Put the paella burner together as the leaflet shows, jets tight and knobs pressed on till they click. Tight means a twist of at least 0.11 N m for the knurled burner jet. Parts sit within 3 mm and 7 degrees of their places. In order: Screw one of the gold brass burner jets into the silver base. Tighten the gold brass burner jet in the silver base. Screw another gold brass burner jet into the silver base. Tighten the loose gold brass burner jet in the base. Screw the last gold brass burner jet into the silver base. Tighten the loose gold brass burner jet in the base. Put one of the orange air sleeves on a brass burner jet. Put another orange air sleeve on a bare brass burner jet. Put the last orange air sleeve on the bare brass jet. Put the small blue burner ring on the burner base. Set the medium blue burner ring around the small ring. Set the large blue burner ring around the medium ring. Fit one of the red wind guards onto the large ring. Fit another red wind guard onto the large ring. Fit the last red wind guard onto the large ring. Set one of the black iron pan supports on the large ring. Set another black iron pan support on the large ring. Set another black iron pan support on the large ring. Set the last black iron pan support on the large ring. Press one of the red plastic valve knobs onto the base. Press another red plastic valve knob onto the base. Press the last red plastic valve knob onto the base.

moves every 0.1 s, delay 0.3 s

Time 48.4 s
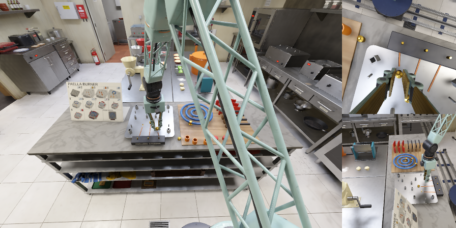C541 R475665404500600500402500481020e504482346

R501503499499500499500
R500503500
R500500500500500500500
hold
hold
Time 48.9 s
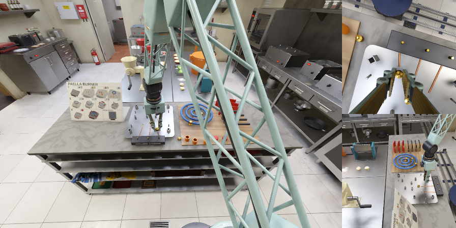C541 R475667404500600500402500481020e503483347

hold
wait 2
R500500500500501500500
R501501500500506500500
R501501500500513499500
R500501499500526499500
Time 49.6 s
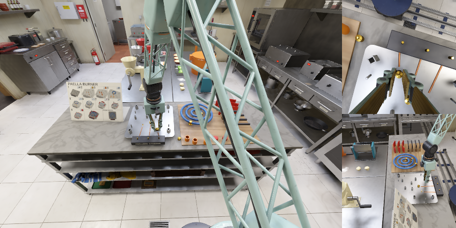C541 R475667404500600500402500481020e503483347

R500501499500537500500
R501501499500543500500
R501501500499544500500
R501501500499543500500
R501501499500544500500
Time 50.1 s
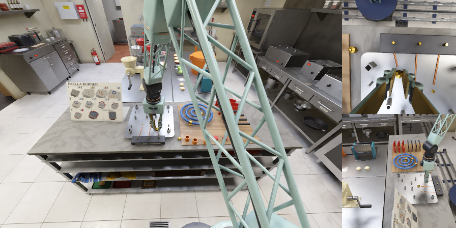C541 R475667404500600500402500522020e503483346

R501501499501544499500
R501501499500544499500
R500501500499544500500
R501501499499544500500
R501501499500544500500
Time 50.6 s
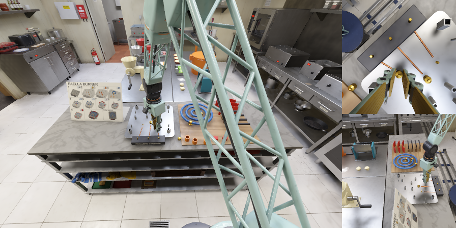C541 R475667404501600501446500584020e503483346

R501501499500544500500
R501501499499544500500
R501501499499544499500
R501501499500543500500
R501501499500544500500
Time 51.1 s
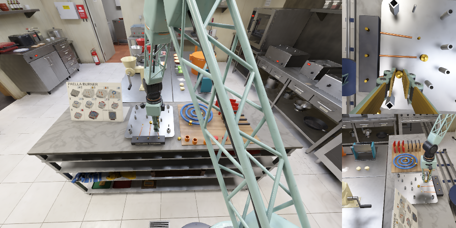C541 R475667404500600500521500598020e503483347

R501501499499544500500
R501501499499544499500
R501501499499544500500
R501501499500544500500
R501501499500544500500
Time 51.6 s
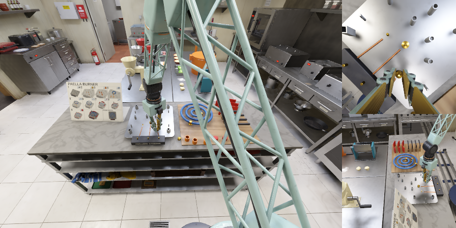C541 R475667404500600500584500555020e503483347

R501500499500544500500
R501500499499544500500
R500500499500544499500
R501500499500544500500
R501500499500544500500
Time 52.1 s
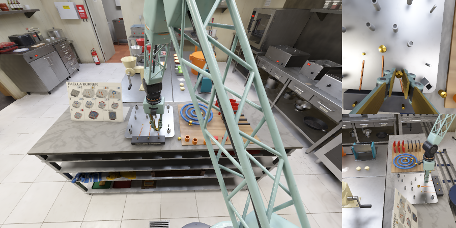C541 R475667404500600500598500479020e503483347

R501500499499544500500
R500500499500544500500
R501500499500544500500
R501500499499544500500
R501500499500544500500
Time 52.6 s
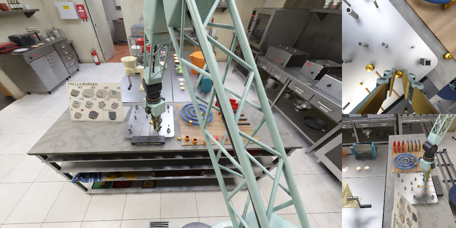C541 R475667404500600500555500417020e503483347

R501500499500544500500
R500500499500543500500
R501500499500544500500
R501500499500544500500
R501500499500544500511
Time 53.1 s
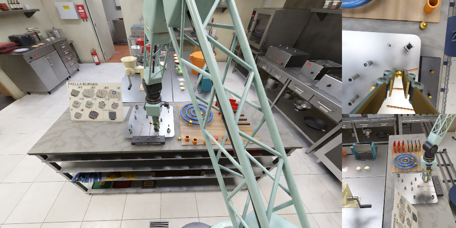C541 R475667404500600500480500402020e503483347

R500500499500533500500
R501500499500516500500
R500500500500504500500
hold
hold
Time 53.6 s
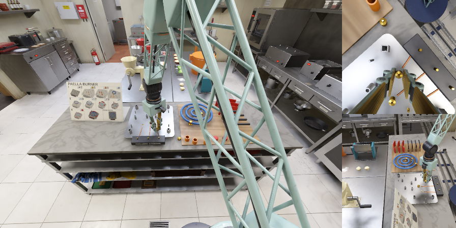C541 R475667404500600500423500436032e503483347

hold
R500500500500494500500
R500500500500486500500
R500500500500474500500
R500500500500465500500
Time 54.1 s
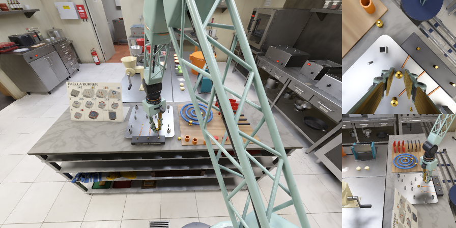C541 R475667404500600500423500437032e503483347

R500500500500459500500
R500500500500458500500
R500500500500458500500
R500500500499458500500
R500500500499458500500
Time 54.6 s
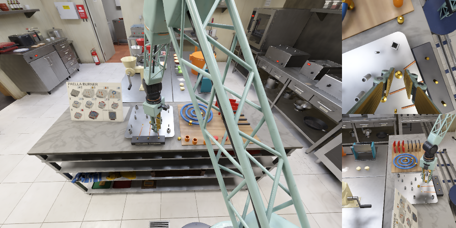C541 R475667404500600500468500405032e503483347

R500500501500458500500
R500500500500458500500
R500500500500458500500
R500500500500458500500
R500500500500458500500
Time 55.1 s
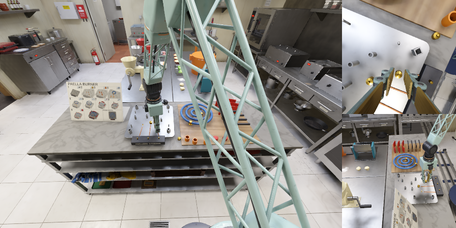C541 R475667404500600500542500409032e503483347

R500500500500458500500
R500500500500458500500
R500500500500458500500
R500500500500458500500
R500500500499458500500
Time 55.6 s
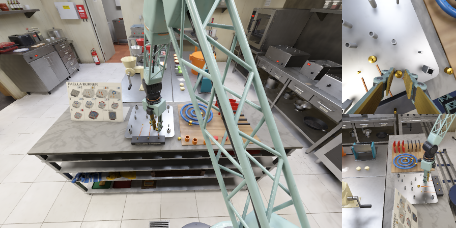C541 R475667404501600500593499463032e503483347

R500500500499458500500
R500500500500458500500
R500500500500459500500
R500500500500459500500
R500500500500458500500
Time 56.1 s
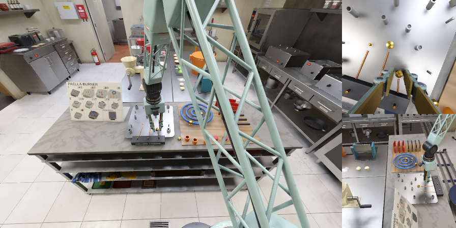C541 R475667404500600499593500537032e503483347

R500500500500458500500
R500500500500458500500
R500500500500458500500
R500500500500458500500
R500500500500458500500
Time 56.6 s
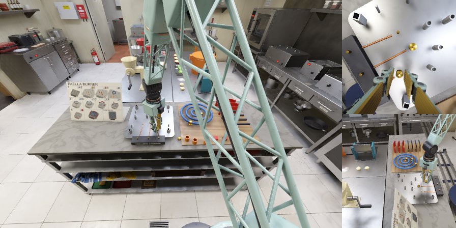C541 R475667404501600500543500590032e503483347

R500500500499458500500
R500500500499458500500
R500500500500458501500
R500500500500458501500
R501500500500458500500
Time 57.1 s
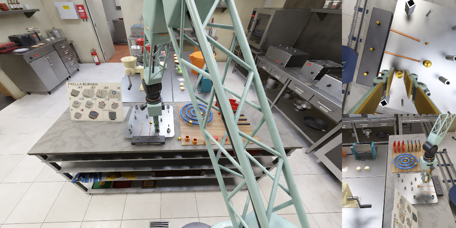C541 R475667404501600499468501595032e503483347

R500500501500458500500
R500500500500458500500
R500500500500458500500
R500500500500459500500
R500500500500459500500
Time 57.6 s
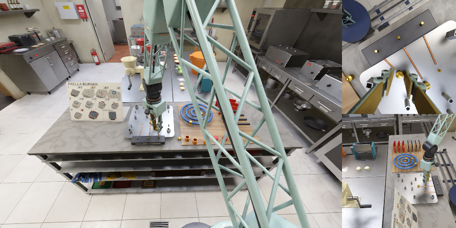C541 R475667404500600500412500547032e503483347

R500500500500463500500
R500500500500478500500
R500500500
hold
R500500500500500500468
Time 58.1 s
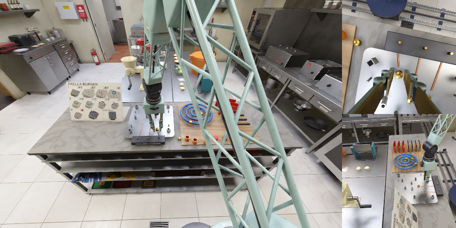C541 R475667404501600500402500479032e503483347

hold
hold
hold
hold
hold
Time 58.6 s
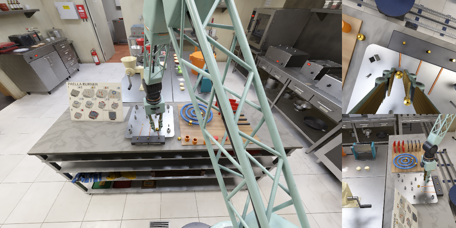C541 R475667404501600500403501477021e503483347

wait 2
R500500500500517500500
R500500500500535500500
R500500500500543500500
R501500500500543500500
R501500500500542500500
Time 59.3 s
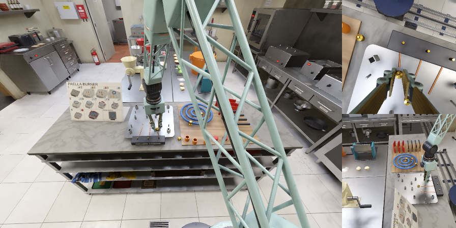C541 R475667404500600500400500493020e503483347

R501499500500542500500
R501499500500543500500
R501499500500543500500
R501499500500543500500
R501499500500543499500
